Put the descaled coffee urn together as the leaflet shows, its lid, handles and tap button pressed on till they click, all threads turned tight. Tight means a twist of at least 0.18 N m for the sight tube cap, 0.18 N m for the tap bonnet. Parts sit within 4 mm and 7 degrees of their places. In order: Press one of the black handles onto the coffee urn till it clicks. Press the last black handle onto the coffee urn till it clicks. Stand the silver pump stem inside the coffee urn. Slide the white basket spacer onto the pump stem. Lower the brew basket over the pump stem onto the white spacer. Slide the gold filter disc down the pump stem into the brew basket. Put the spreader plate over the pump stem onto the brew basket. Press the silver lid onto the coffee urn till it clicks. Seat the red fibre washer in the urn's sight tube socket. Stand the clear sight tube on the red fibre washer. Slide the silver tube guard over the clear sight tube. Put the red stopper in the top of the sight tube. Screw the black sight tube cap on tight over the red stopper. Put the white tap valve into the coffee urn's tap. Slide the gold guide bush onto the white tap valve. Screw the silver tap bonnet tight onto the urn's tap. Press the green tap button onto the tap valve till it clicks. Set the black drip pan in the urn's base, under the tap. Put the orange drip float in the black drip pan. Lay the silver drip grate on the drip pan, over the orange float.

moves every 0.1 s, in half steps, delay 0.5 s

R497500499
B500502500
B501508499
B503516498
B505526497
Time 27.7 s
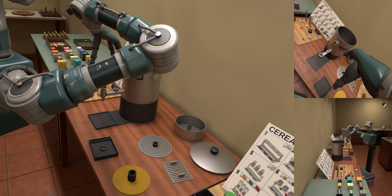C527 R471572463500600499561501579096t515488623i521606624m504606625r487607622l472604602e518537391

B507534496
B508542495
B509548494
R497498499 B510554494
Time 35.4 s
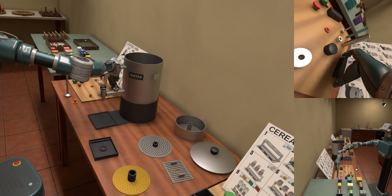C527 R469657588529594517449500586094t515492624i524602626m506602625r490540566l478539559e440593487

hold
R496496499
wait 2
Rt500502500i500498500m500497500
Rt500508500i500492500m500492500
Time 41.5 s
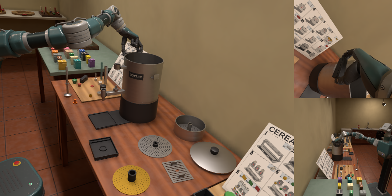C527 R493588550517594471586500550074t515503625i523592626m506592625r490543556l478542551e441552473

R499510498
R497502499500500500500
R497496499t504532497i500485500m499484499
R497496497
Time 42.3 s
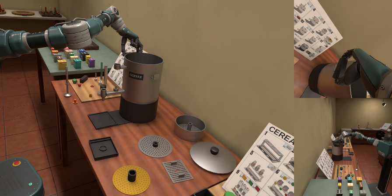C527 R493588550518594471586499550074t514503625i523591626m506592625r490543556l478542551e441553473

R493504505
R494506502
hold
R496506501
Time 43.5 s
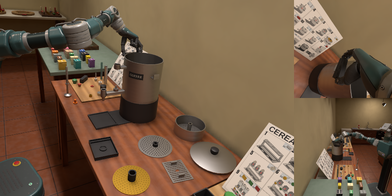C527 R493588550518594471586499550074t514503625i523592626m505592625r490543556l478542551e441553473

R497500497
R497502497
R496504499
R495506498
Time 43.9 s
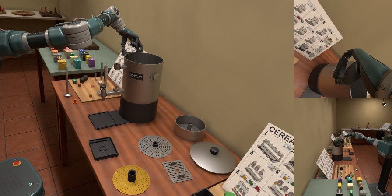C527 R493588550518594471586499551074t514502625i523591626m505592625r490543556l478542551e441553473

hold
hold
R497504497
R495502498
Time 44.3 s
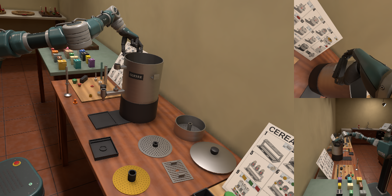C527 R493588550518594471586499551074t515503625i523592626m505592625r490543556l478542551e441553472

R492502496
R493500498
R494500500
R495500504
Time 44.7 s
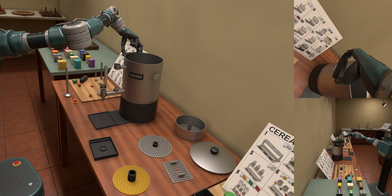C527 R493588550518594472586499551074t515503625i523592626m505592625r490543556l478542551e441553472

R496498506
hold
R496502506
R495504504
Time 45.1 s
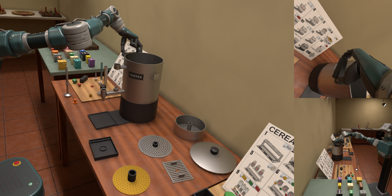C527 R492588549518594471586499551074t515503625i523592626m505592625r490543556l478542551e441553471

R495504504
R498504505
hold
R496502506
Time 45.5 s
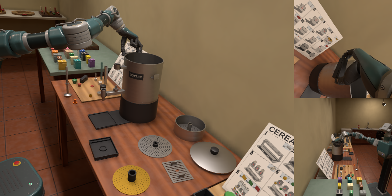C527 R492588550518594471586499550074t515503625i523592626m505592625r490543556l478542551e441553472

R498500505
R499502503
R498504501
hold
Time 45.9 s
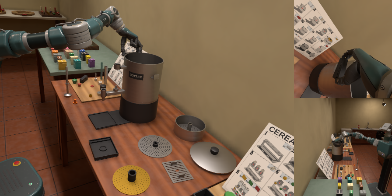C527 R492588550518594471586499550074t514503625i523592626m505592625r490543556l478542551e441553473

R497506499t506533497
R496506501
R499504504
R499502503
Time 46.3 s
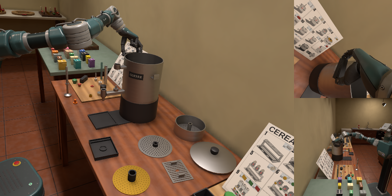C527 R493588550518594471586499550074t513502624i523591626m505592625r490543556l478542551e441553473

R500504500
hold
R498506501
R497506499
R498504501
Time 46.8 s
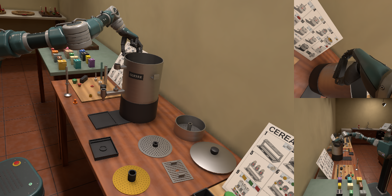C527 R493588550518594471586499550074t514502624i523591626m505591625r490543556l478542551e441553473

R503502501
R501502504
R501500502
R498496501
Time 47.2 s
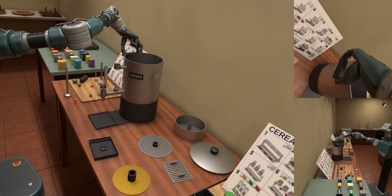C527 R493588550518594471586499551074t514502624i523591626m505591625r490543556l478542551e441553473

R496496499
R496500501499500503500
R496504501498500505500
R496506501496500508500
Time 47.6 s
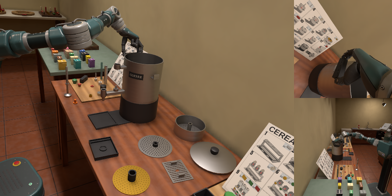C527 R494589550517594471586500550074t515502625i523591626m505591625r490543556l478542551e441553473

R497506499496498508500
R496506499496498508500t503533497i499485500m501484499
R496508499496498506500
R496510499496500506500
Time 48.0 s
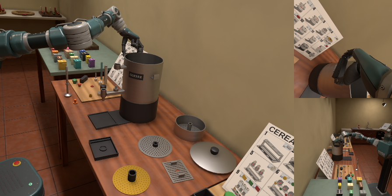C527 R494588550517594470586500551074t516502625i523591626m505591625r490543556l478542551e441553473

R496512499496500508500
R494512500498498507500
R494514500498498505500t502531497
R493516498498498505500
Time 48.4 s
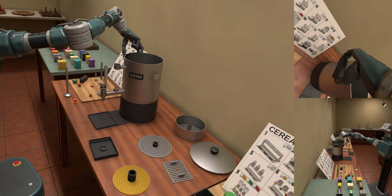C527 R494590550512594468586507551074t516503625i523592626m505592625r490543556l478542551e441554475

R495520498
R495522498499500503500
R495522498498502501500
R495522498499502498500
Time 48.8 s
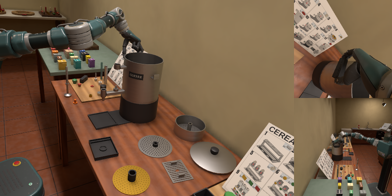C527 R494592550509594466585511552074t516503625i523592625m505592625r490543556l478542551e441554476

R496522495501502497500
R496522495501502497500
R496522495501502497500
hold
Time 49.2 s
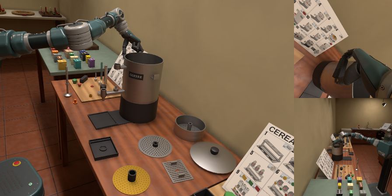C527 R494592550509594466585511552074t515503625i522592625m505592625r490543556l478542551e442555476

R498524494498500501500t503532497m501484498
R498526494497500499500
R496526495499500498500
R498526494500500500500
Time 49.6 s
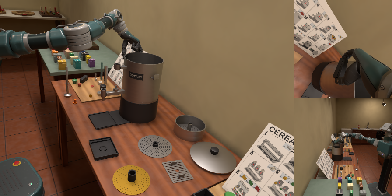C527 R494593550512594468586506551074t513503624i522592625m505592625r490543556l478542551e442555475

R499526496500502500500
hold
R498500501500498500500
hold
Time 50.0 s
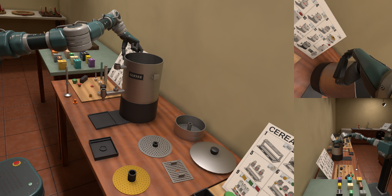C527 R494593550515594469586503551074t513503624i522592625m505592625r490543556l478542551e442556474

hold
hold
hold
R496498501500500500500
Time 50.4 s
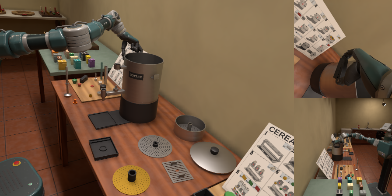C527 R493593550516594471587501550074t512503624i522592625m505592625r490543556l478542551e442556473

Rt502533497
hold
hold
R496498499
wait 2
R496498501
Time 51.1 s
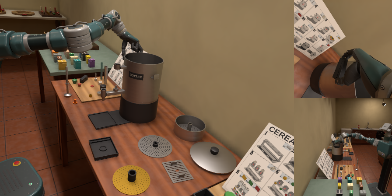C527 R494593550516594471586501551074t513502624i523591625m506591625r490543556l478542551e442556473

Rt501528498i500488500m500487499
R496500501t500512501i500495501m500494500
R498502501t500499500i500501500m500501500
R498504501t500499500i500501500m500501500
R498504501498500501500t500499500i500502500m500502500
Rt501499500i500502500m500502500
Rt501496500i500504500m500504500
R497498499t502491500i500505501m501508500r500499502l500499501
Rt502493500i501506500r500498506l501498505
Rt501497500r500498504l501498504
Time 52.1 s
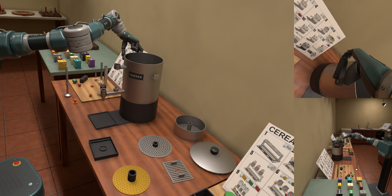C527 R494593550516594471586501551078t513500624i523593625m505593625r490543556l478542551e442556472

Rr500498507l501499506
Ri500503499
R496496499i500507497r500499505l500500504
R496482499i501509497r500500502
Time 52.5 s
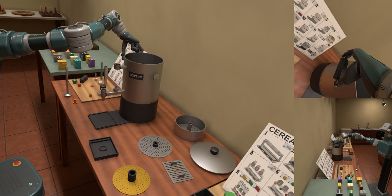C527 R494594550516594470586502551091t514493624i523599626m506599625r490543557l478541551e442556473

R496464499i500504498
R498452501
R496452501i500501499
R496468501
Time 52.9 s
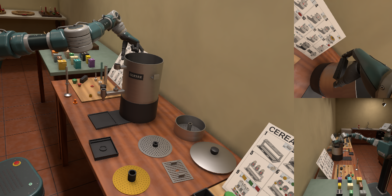C527 R494594550516594470586501551092t515492624i523597627m506602625r490540564l479540558e442556473

hold
hold
hold
hold
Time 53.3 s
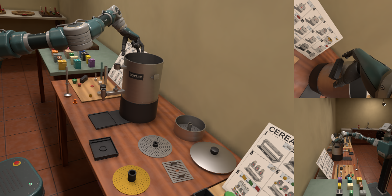C527 R494587550516594470586501551092t515492624i523598627m506602625r490540566l478540559e442554473

hold
hold
R496500499
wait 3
R497496499
R497490499e500490500
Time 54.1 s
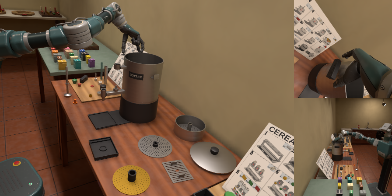C527 R494584550516594470586501551092t515492624i523597627m506602625r490540566l478540559e441553474

R496478501e500478500
R496466501e500468500
R496458499e501462502
R496450499e498454501
R496444499e499454503
R496444501e499456504
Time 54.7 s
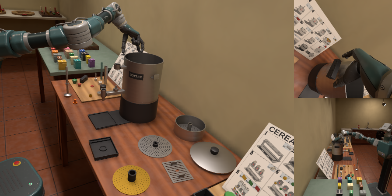C527 R494584550516594470586501551092t515492624i523597627m506602625r490540566l478540559e441552474

R498450501e501456502
R498454501e500456500
R496456499e500456500
R496454499e500458500
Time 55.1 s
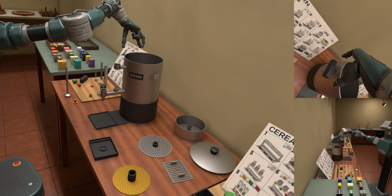C527 R494575550516594470586501551092t515492624i523597627m506602625r490540566l478540559e441544474

R496452499e500458500
R497454499e500458500
R497456499e501460502
R496456499e501460502
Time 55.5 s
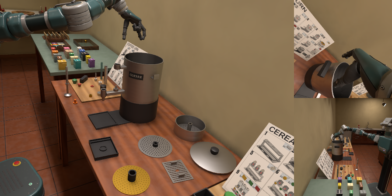C527 R494566550516594470586501551092t515492624i523597627m506602625r490540566l478540559e441534474

R496454501e501458502
R496454501e501456502
R496454499e500456500
R496456499e500458500
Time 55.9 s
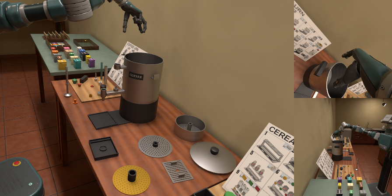C527 R494556550516594470586501551092t515492624i523597627m506602625r490540566l478540559e441525474

R496456499e500460500
R496456501e501460502
R496462499e502460499
R496472499e502466499
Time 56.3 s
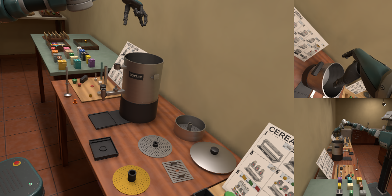C527 R494547550516594470586501551092t515492624i523597627m506602625r490540566l478540559e441516474

R497484499e501484497
Re501496502
hold
hold
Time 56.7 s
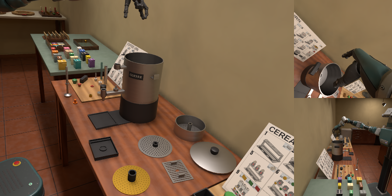C527 R494538550516594470586501551092t515492624i523597627m506602625r490540566l478540559e441507474

hold
R482512509501496502500
R470530517503492503500
R459550528503488503500
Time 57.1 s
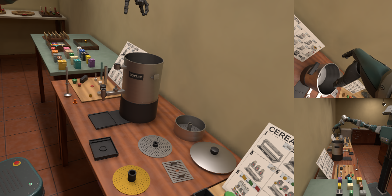C527 R494534550516594470586501551092t515492624i523597627m506602625r490540566l478540559e441503474

R450560533503486503500
R440572541504484505500
R435576543505482507500e505528507
R432580546505482507500e503528509
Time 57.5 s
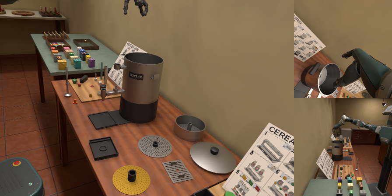C527 R492536551516594471585502552092t515492624i523597627m506602625r490540566l478540559e441503474

R432580546505482507500e504532516
R432582546505480507500e504538516
R434582546507480506500e502534518
R434582546507482506500
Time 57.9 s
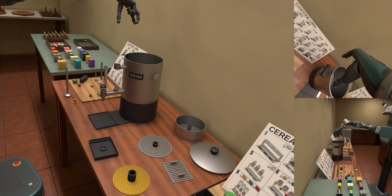C527 R482549558516596475579503561092t515492624i523597627m506602625r490540566l478540559e442508474

R434582546505482507500
R434582546505480507500
R434582546505480507500
R433582544507482506500e495540532
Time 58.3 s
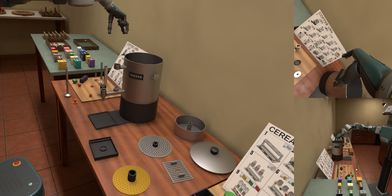C527 R469566568514597480570504571092t515492624i523597627m506602625r490540566l478540559e443514477

R433582544507482506500e492538537
R434582546507480506500
R434582546505480507500
R434582546505482507500
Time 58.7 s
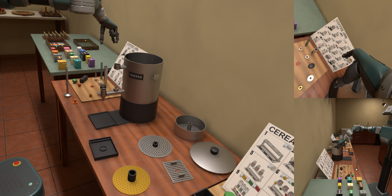C527 R456584578512598485560505580092t515492624i523597627m506602625r490540566l478540559e443522483

R434582546507482506500
R434582546507482506500
R435582543507482506500e472550545
R436582545505480507500e467548548
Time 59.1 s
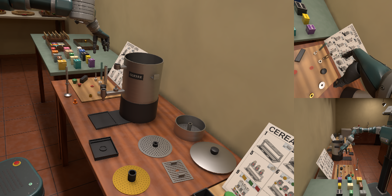C527 R444599586510599489550504587092t515492624i523597627m506602625r490540566l478540559e441530490

R436582545505480507500e463548545
R439580542506482504500e461552544
R445576537506486504500e459550539
R457570528505488502500e460546536
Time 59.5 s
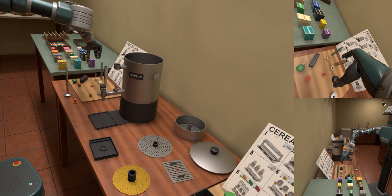C527 R430618597505600494537503593092t515492624i523597627m506602625r490540566l478540559e437541499

R467560521503492503500
R479546512503494501500
R488534507
R494518502
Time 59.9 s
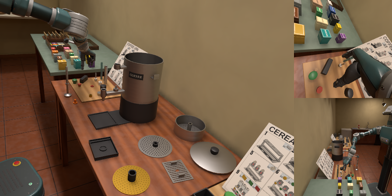C527 R417635606502600498524502597092t515492624i523597627m506602625r490540566l478540559e430551509

R497508499
hold
hold
R498498501
